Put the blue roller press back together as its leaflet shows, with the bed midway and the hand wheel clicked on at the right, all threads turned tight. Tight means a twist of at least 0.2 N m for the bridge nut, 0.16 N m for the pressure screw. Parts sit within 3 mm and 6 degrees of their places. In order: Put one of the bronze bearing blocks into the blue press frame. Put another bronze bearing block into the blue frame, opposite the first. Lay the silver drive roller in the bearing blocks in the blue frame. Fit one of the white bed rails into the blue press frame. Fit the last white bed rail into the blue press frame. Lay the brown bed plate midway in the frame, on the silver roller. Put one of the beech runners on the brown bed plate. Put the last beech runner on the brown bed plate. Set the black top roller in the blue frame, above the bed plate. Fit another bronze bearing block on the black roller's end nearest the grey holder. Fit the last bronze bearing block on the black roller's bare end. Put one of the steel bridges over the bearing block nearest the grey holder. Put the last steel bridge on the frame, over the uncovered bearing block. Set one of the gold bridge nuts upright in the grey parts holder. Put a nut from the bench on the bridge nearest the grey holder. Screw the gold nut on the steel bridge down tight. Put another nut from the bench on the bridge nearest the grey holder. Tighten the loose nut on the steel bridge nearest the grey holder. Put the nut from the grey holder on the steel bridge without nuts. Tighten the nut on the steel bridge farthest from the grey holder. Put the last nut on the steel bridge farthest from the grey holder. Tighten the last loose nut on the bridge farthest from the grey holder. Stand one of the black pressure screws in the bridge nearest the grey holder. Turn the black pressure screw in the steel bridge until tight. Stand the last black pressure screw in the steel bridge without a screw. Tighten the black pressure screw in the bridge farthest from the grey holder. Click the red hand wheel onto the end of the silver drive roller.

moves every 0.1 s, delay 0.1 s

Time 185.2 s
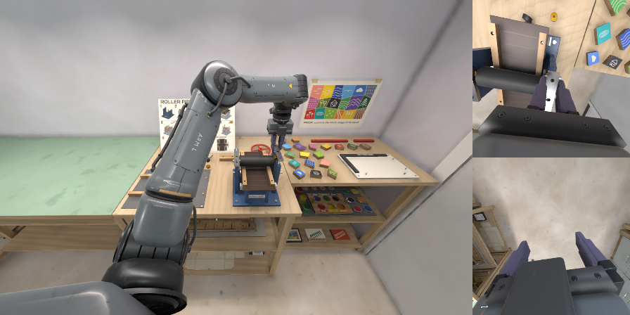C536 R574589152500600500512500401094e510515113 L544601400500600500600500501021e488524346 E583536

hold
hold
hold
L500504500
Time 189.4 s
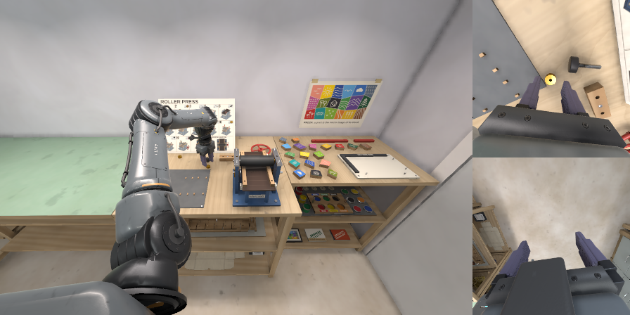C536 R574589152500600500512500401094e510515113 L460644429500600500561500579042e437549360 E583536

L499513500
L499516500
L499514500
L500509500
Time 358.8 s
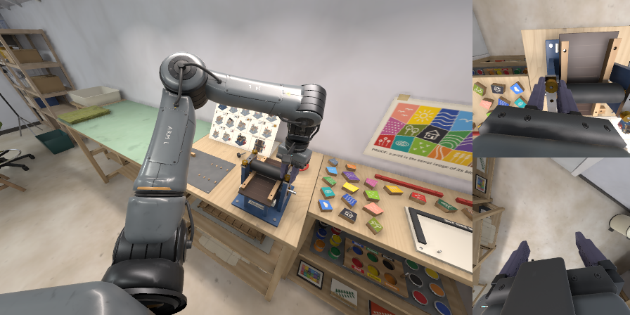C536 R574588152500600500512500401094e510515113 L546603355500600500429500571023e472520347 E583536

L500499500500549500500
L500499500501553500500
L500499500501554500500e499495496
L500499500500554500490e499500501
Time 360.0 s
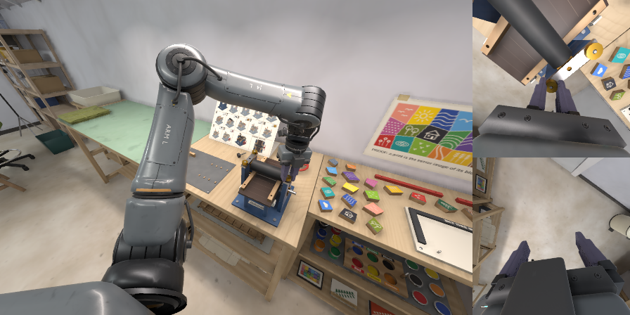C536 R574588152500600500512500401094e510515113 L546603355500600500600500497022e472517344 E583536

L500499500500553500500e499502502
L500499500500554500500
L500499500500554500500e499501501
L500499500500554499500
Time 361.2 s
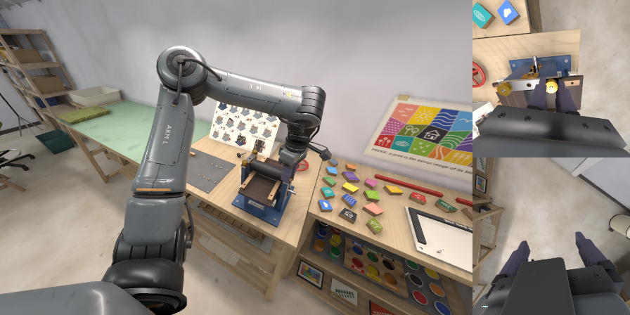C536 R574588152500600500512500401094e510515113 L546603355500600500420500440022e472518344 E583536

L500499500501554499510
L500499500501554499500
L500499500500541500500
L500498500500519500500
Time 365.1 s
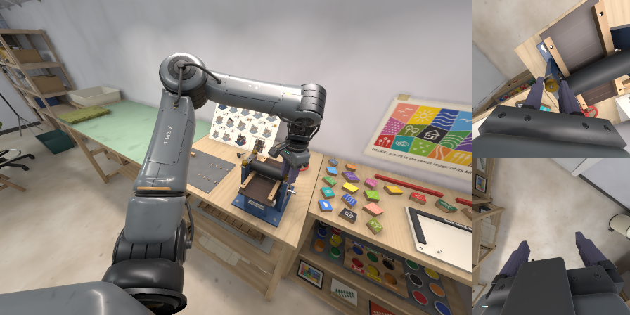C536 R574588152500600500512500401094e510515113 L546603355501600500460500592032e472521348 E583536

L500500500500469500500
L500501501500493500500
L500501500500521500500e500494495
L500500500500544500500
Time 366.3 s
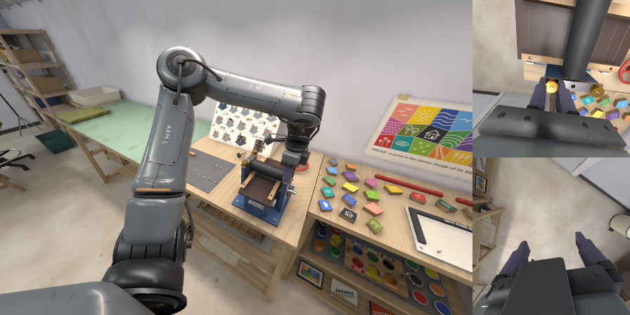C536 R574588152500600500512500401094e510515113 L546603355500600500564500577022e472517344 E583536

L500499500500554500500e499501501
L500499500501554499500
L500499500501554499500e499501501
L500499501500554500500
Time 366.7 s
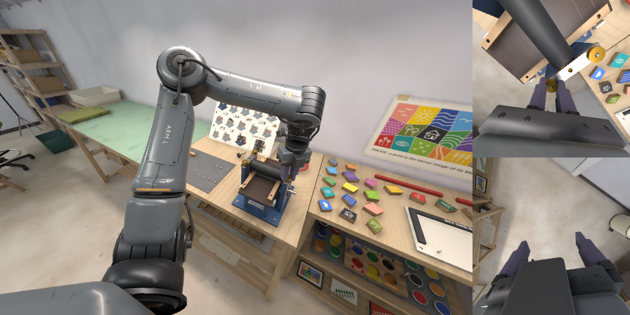C536 R574588152500600500512500401094e510515113 L546603355500600500600500505022e472517344 E583536

L500499501500554500500e500502502
L500499500500554500500
L500499500500555500500e499500500
L500499500500554499500e499500500
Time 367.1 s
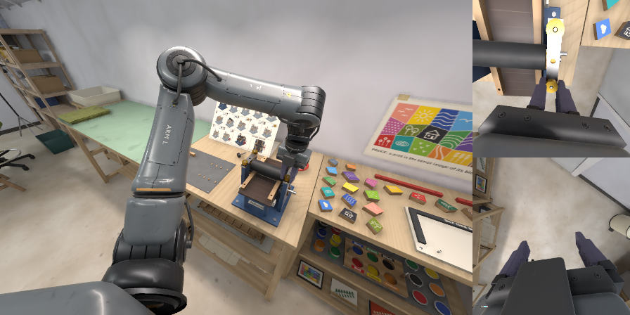C536 R574588152500600500512500401094e510515113 L546603355500600500571500430022e472517344 E583536

L501499500500554499500e499501501
L501499500500554499500e499500501
L501499500500554499500e499501501
L501499500500554499500e499501500
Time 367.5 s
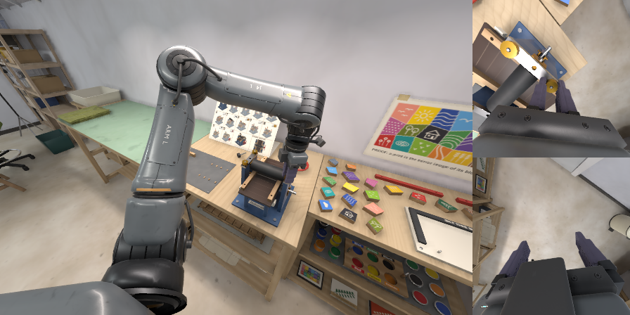C536 R574588152500600500512500401094e510515113 L546603355500600500496500400022e472517344 E583536

L501499500500555499500e499501501
L501499500500554499500e499500501
L500499500500554499500e499498499
L500499500500554499510e498500500
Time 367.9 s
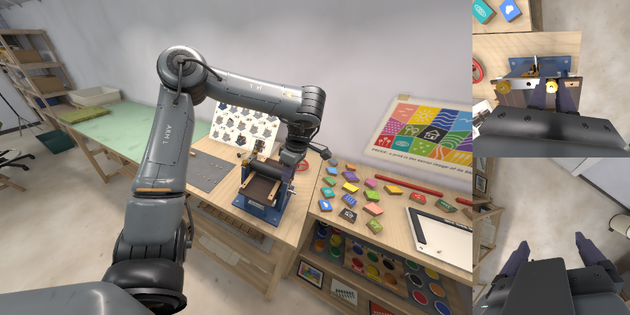C536 R574588152500600500512500401094e510515113 L546603355500600500424500435022e472518344 E583536

L500499500500554499500
L500499500500551499500e500494494
L500499500500532500500
hold
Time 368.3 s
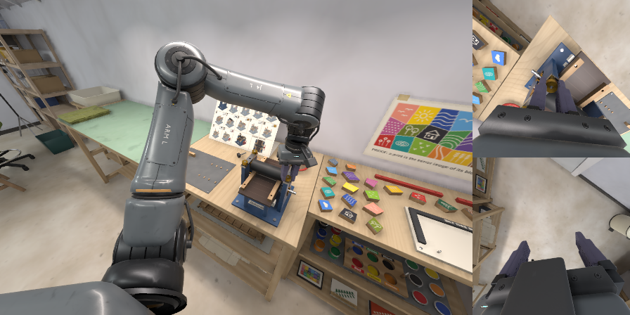C536 R574588152500600500512500401094e510515113 L546603355500600499401500511022e472516343 E583536

hold
L500500500
hold
hold
L500500500500477500500
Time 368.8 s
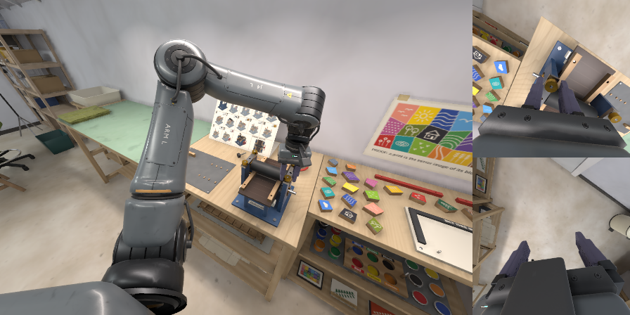C536 R574589152500600500512500401094e510515113 L546603355500600500402500520032e472515342 E583536

L500500500500454500500
L500500500500446500500
L500500500500445500500
L500500500500446500500
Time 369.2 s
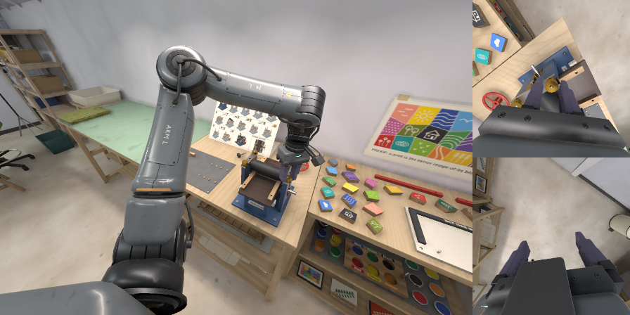C536 R574589152500600500512500401094e510515113 L546603355500600500406500465032e472518345 E583536

L500500500500446500500e500505504
L500500500500445500500
L500500500500445500500e500500500
L500500500500446500500e500498499
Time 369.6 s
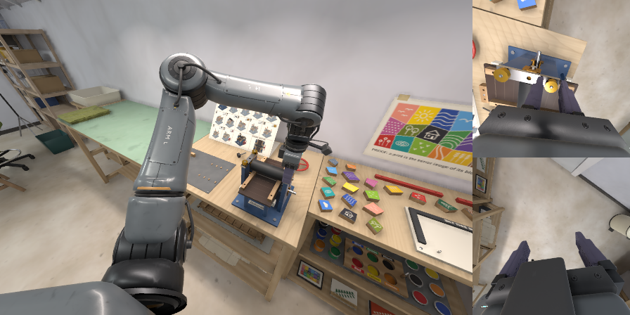C536 R574588152500600500512500401094e510515113 L546603355500600500463500407032e472521348 E583536

L500500500500446500500e500498498
L500500500500446500500e500500499
L500500500500445500500e500501501
L500500500500445500500e500499500
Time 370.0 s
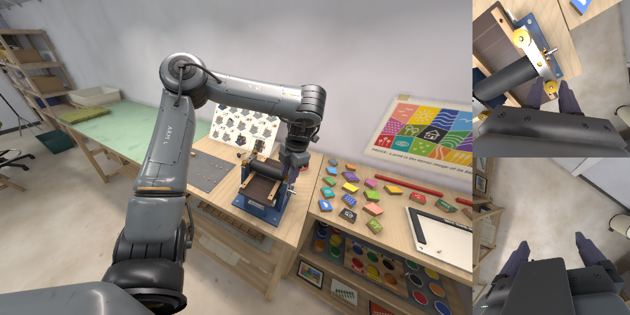C536 R574588152500600500512500401094e510515113 L546603355500600500544500410032e472520347 E583536

L500500500500446500500
L500500500500446500500e499500499
L500500500499445500500
L500500500500445500500e499499500
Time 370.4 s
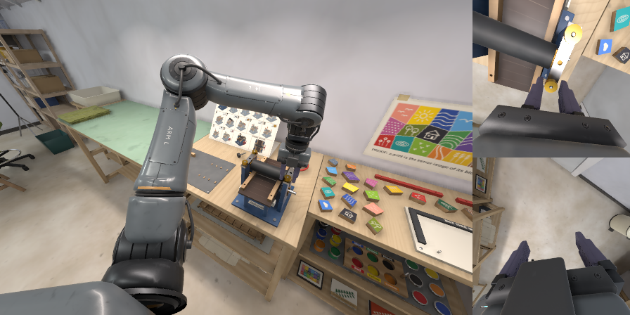C536 R574588152500600500512500401094e510515113 L546603355500600500596500473032e472521347 E583536

L500500500500446500500e500497499
L500500500500446500500e500497498
L500500500500445500500e500500499
L500499500500445500500e500502501
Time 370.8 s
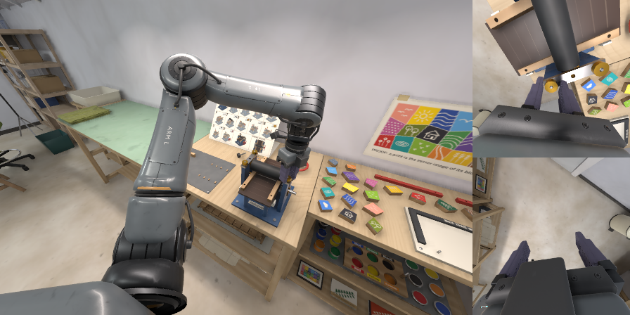C536 R574589152500600500512500401094e510515113 L546603355500600500585500553032e472521347 E583536

L500500500499446500500e500500500
L500500500499446500500
L500500500500446500500e500499499
L500500500500445500500
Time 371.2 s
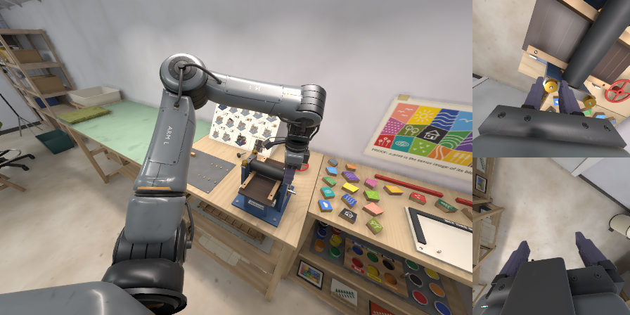C536 R574588152500600500512500401094e510515113 L546603355500600500517500599032e472521348 E583536

L500500500500445500468e500501501
L500500500500445500500
L500500500500449500500e500502502
L500501500499469500500
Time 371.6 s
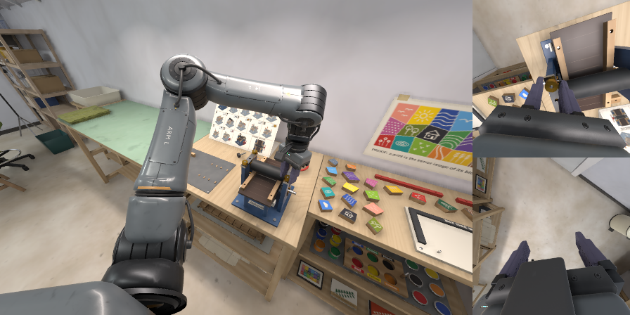C536 R574588152500600500512500401094e510515113 L546603355500600500438500578032e472522348 E583536

L500501500499493500500
L500501500500521500500
L500501500500542500500
L500501500500551500500e499489490
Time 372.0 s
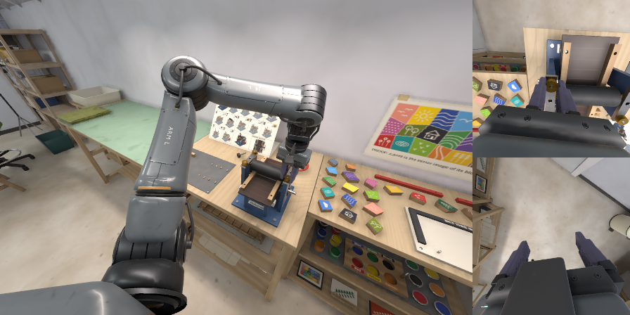C536 R574588152500600500512500401094e510515113 L546603355500600500428500569023e472522348 E583536

L500501500500552499500
L500501500500552499500
L500501500501552500500e500500500
L500501500501551500500
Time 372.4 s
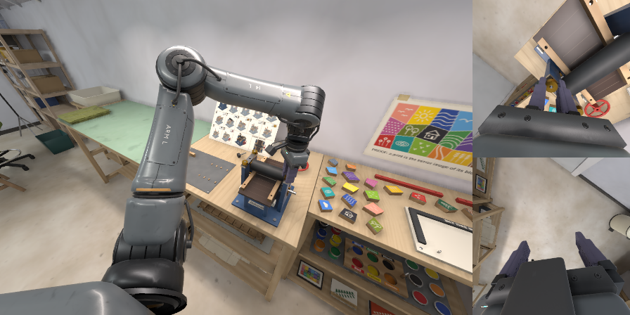C536 R574588152500600500512500401094e510515113 L546603355501600499498501600023e472517344 E583536

L500501500500551500500e500499499
L500501500500552500500e500502502
L500501500501552500500e500502502
L500500500501552500500e500502502
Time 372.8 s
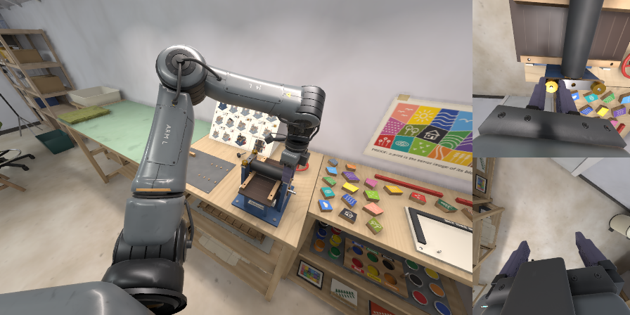C536 R574588152500600500512500401094e510515113 L546603355500600499570500572023e472518344 E583536

L500500500500552500500
L500500500500551499500e499500501
L500500500500551499500
L500500500501552500500e499503502
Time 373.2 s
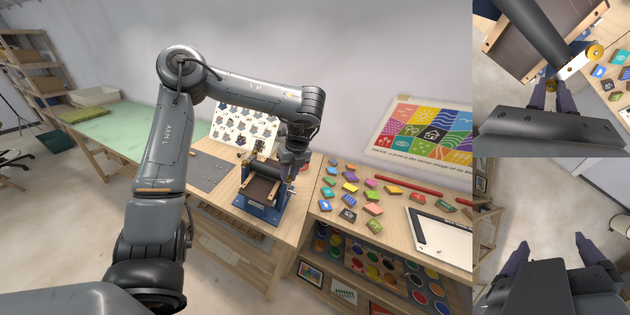C536 R574588152500600500512500401094e510515113 L546603355500600500600500501023e472518344 E583536

L500500500501548500500
L500500500500530500500
hold
hold
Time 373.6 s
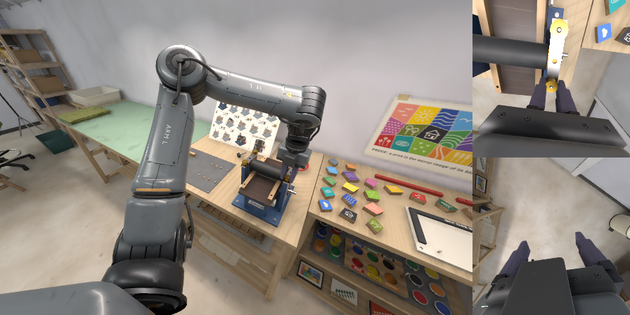C536 R574588152500600500512500401094e510515113 L546603355500600500580500440022e472517344 E583536

hold
L501500501500522499500e499503503
L501500501500540499500e499503504
L500500500500529500500
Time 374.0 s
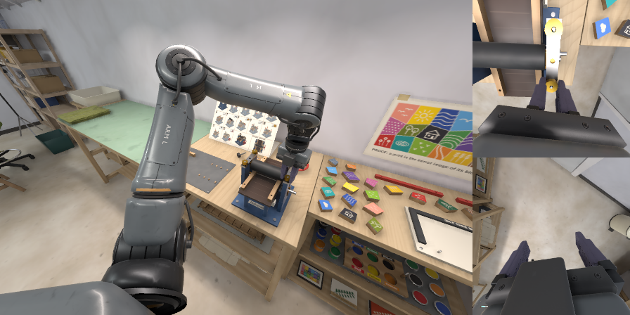C536 R574588152500600500512500401094e510515113 L546603355500600500571500430022e472517344 E583536

L500500500500511500500
hold
hold
L500500500500502500514
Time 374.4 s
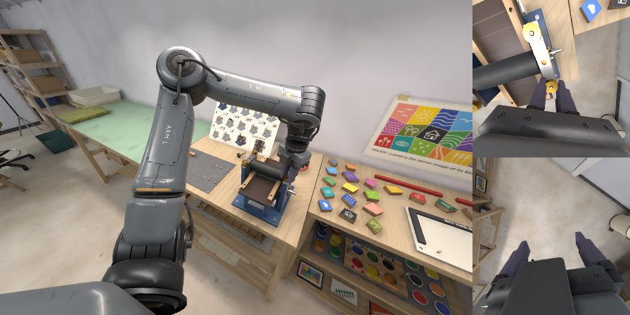C536 R574588152500600500512500401094e510515113 L546603355500600500551500414022e472518345 E583536

hold
hold
hold
hold
hold
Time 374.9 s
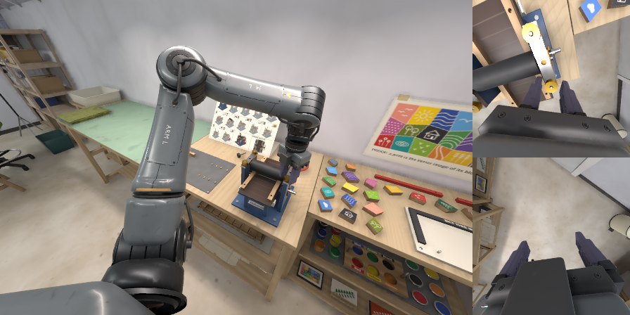C536 R574588152500600500512500401094e510515113 L546603355500600500550500413036e472518344 E583536

L500490500
L499481500
L493481502500500499500
L485486506501500498500
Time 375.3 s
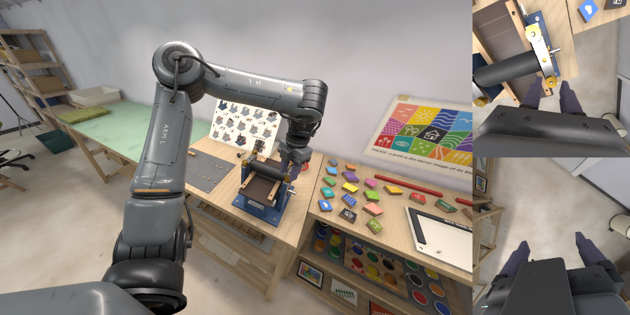C536 R574588152500600500512500401094e510515113 L546598355501600500550500413036e471516343 E583536

L473492513503500496500
L463497519504500492500
L460500525506501489500e436517507
L460501530507501488500e435519500
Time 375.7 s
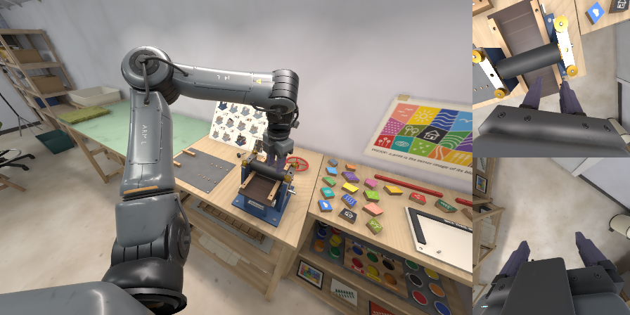C536 R574588152500600500512500401094e510515112 L530595363513599506549499413036e448520345 E583536

L463502535508500487500e438522496
L466502539508500487500e443523493
L470502542508501487500e449528493
L473504544508501486500e455530492
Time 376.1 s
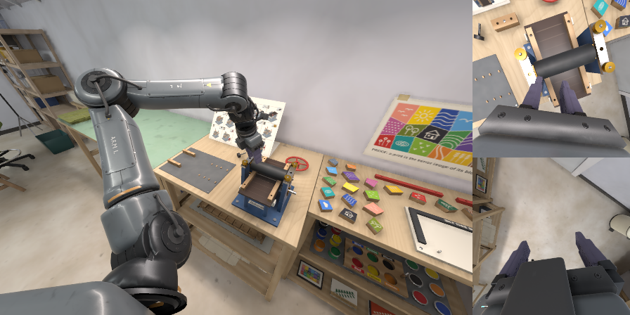C536 R574588152500600500512500401094e510515113 L517596378530594516548499413036e427527344 E583536

L476507545508500486500e462528491
L478510547508500487512
L481514548508501487500
L484517547508501486500
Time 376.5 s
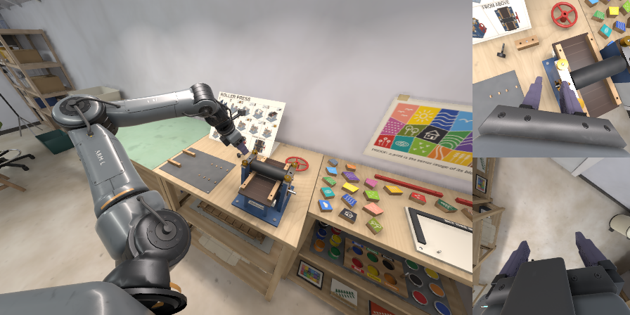C536 R574589152500600500512500401094e510515112 L507600398549583525547499412036e410540341 E583536

L486520546508500486500
L488523545507500488500
L490527544506500491500
L492530543504500494500
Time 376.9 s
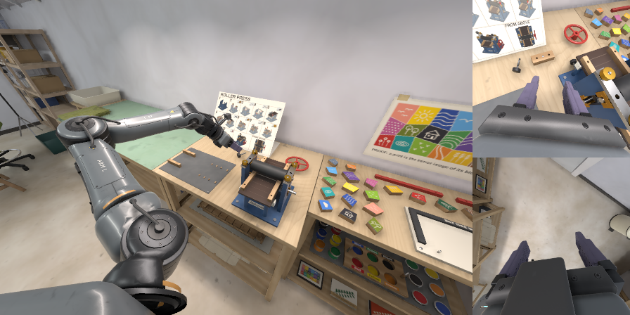C536 R574589152500600500512500401094e510515113 L501610418564570533546499411048e404553341 E583536

L492532541502500497500
L493533540e517519520
L495535539
L497535538
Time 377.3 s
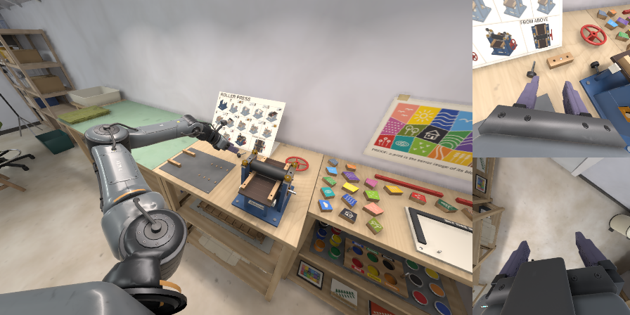C536 R574588152500600500512500401094e510515113 L498624436567566534546500411048e409561348 E583536

L499533534
L502530528
L506523520
L508514512
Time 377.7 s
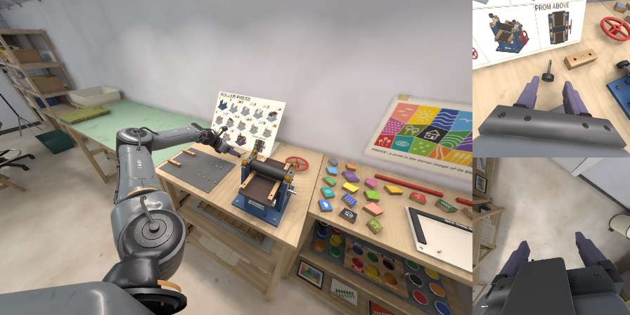C536 R574588152500600500512500401094e510515113 L498639449567566534545500411048e420569357 E583536

L505507506
hold
L500500500
hold
hold
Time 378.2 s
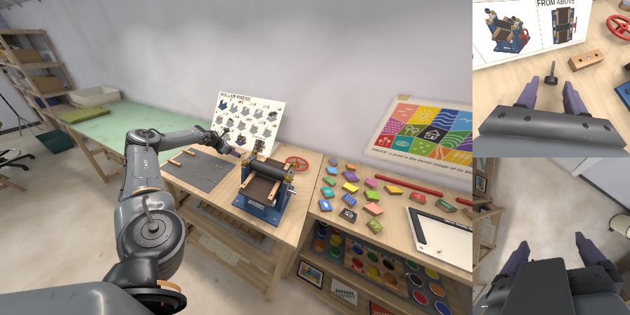C536 R574588152500600500512500401094e510515113 L500641451567566534546500411048e424571360 E583536

hold
L505504502
L510509505
L512510505
L511510505
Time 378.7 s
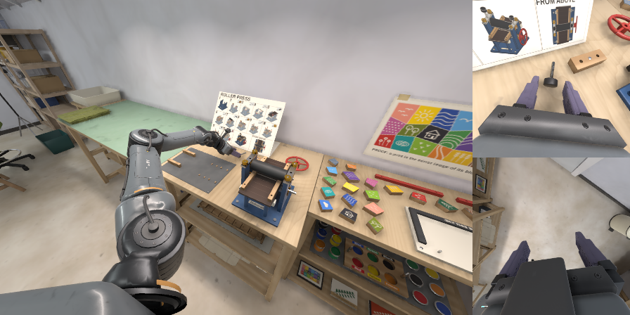C536 R574588152500600500512500401094e510515113 L503643452567566534546500411048e426572361 E583536

L510510506
L511509505
L506506503
hold
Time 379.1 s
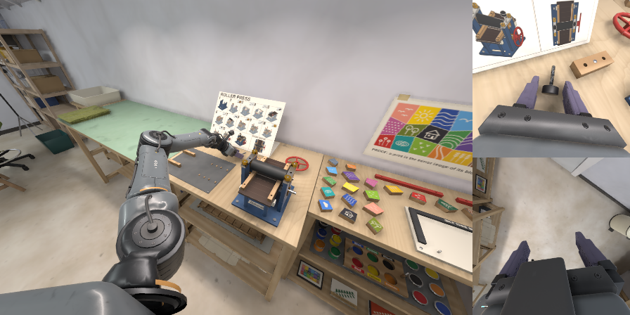C536 R574588152500600500512500401094e510515113 L507648455567566534546500411048e432574363 E583536

hold
L500500500500500500460
L500500500500500500460
L500500500500500500460
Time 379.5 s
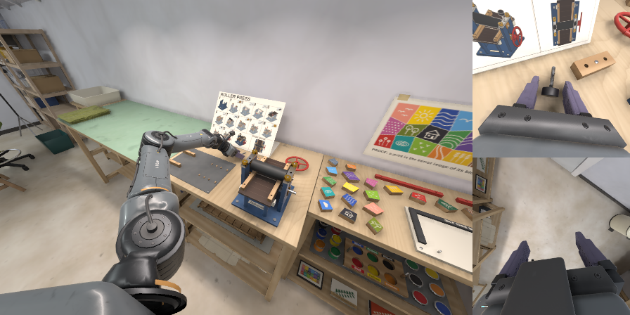C536 R574588152500600500512500401094e510515113 L508648455567566534546500411048e432575364 E583536

hold
L500500500500500500463
hold
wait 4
L495490497
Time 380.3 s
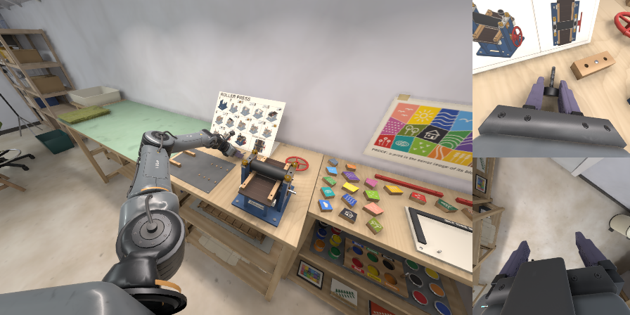C536 R574588152500600500512500401094e510515113 L508648455567566534546500411030e432575364 E583536

L490480494499499500500
L489472493495495500500e482489492
L494469491490492500500e488489494
L498473489486490500500
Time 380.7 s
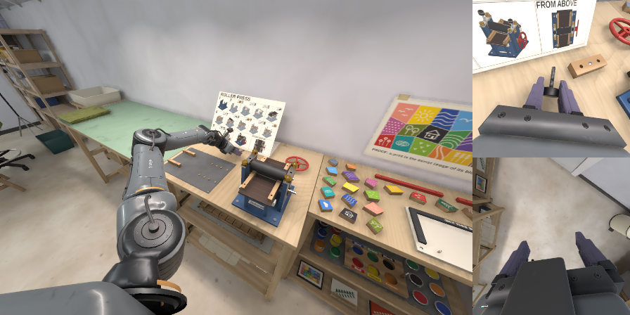C536 R574588152500600500512500401094e510515113 L504641453565567535549497413030e427571361 E583536

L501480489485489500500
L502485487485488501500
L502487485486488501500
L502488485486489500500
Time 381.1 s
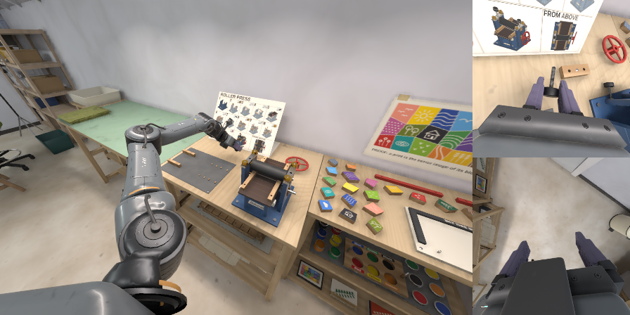C536 R574588152500600500512500401094e510515113 L504631448560574530563480425030e426567360 E583536

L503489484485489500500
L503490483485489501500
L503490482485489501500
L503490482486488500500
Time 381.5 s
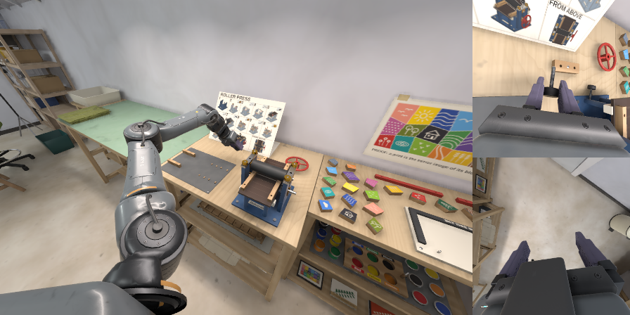C536 R574588152500600500512500401094e510515113 L505626440554581523575466443030e427565360 E583536

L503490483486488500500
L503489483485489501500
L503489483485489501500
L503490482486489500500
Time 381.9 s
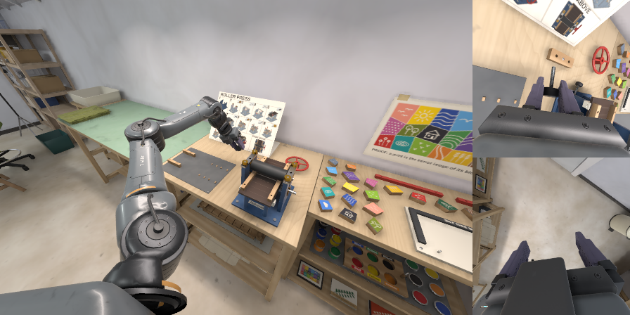C536 R574588152500600500512500401094e510515113 L506621432550586513584456470030e430564361 E583536

L503489482486489500500e504491500
L503488483485489501500e506484499
L503488483485488501500e505483498
L503488483486488500500e504484498
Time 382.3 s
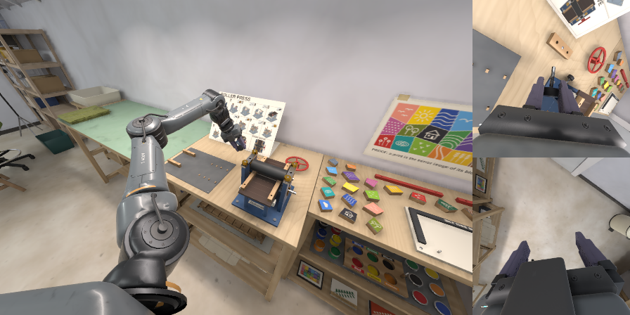C536 R574588152500600500512500401094e510515113 L507616425548588504588452492030e431560361 E583536

L503488483486489500500e503484497
L503488483485489500500e504483497
L503488483485489500500e503483496
L504487483486489500500e502484495
